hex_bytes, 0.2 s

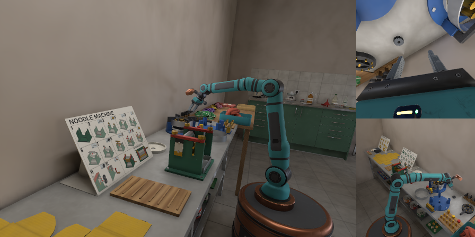R 147 302 1805, -45 87 17, -62 -17 -77, 62. Base. Camera 455, 2 21 98, 100 -8 0

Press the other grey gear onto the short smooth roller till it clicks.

80D675A1588A7DD6FD6EF800800800
